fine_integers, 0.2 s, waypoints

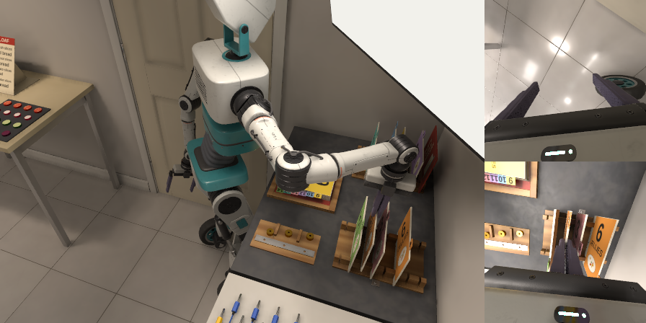R 330 -569 989, -2 3 -100, 78 -63 -3, 4. L -181 327 393, -34 0 -94, 94 3 -34, 128. Base. Camera -289 -1131 1860, 23 71 -67, 95 -33 -2
32963,-56884,98932,-28090,-13347,29,364,-18114,32667,39301,-20031,-20552,3485,12800,0,0,0

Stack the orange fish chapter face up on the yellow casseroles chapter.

34011,-55666,102582,-27835,-13089,-1199,43,-18120,32678,39289,-20034,-20553,3485,12800,-2,2,4
